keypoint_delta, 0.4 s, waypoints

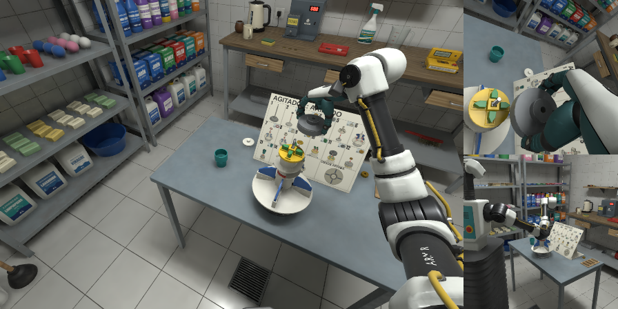R 243 388 539, 0 100 0, -54 0 84, 75, tips 16 3 125, 24 93 126, 6 93 125, -10 42 56, -22 41 51. Base. Head -18 42. Camera 733, 1 70 72, 100 -1 0

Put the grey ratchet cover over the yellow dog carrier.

R457508472491499510507500485t501517500i499492501m500491499r500500500l500500500 B500500500
